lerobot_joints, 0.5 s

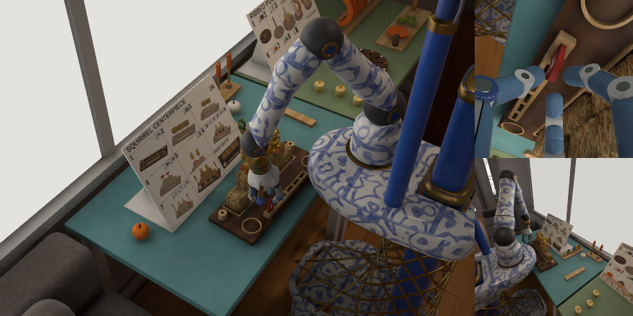R joints -56 34 -5 125 -1 35 57, 267 236 92, -9 -22 -97, 99 -8 -7, 21, tips 0 -18 147, 16 10 147, -16 10 147. Torso joints 563. Base. Camera -260 1208 1320, 39 -60 -70, -84 -54 -1
{"j1.pos": -56.5, "j2.pos": 33.8, "j3.pos": -5.4, "j4.pos": 124.9, "j5.pos": -1.5, "j6.pos": 34.5, "j7.pos": 57.3, "grip.pos": 15, "thumb_x.pos": 0.0, "thumb_y.pos": -18.4, "thumb_z.pos": 146.8, "index_x.pos": 16.1, "index_y.pos": 9.8, "index_z.pos": 146.6, "middle_x.pos": -16.3, "middle_y.pos": 9.7, "middle_z.pos": 146.6, "t1.pos": 563.4, "forward.pos": 0.0, "left.pos": 0.0, "turn_left.pos": 0.0}

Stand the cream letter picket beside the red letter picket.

{"j1.pos": -55.9, "j2.pos": 15.5, "j3.pos": -9.4, "j4.pos": 131.1, "j5.pos": -1.3, "j6.pos": 41.6, "j7.pos": 62.6, "grip.pos": 17, "thumb_x.pos": 0.0, "thumb_y.pos": -20.1, "thumb_z.pos": 146.8, "index_x.pos": 17.9, "index_y.pos": 10.7, "index_z.pos": 146.6, "middle_x.pos": -17.3, "middle_y.pos": 10.6, "middle_z.pos": 146.6, "t1.pos": 563.4, "forward.pos": 0.0, "left.pos": 0.0, "turn_left.pos": 0.0}
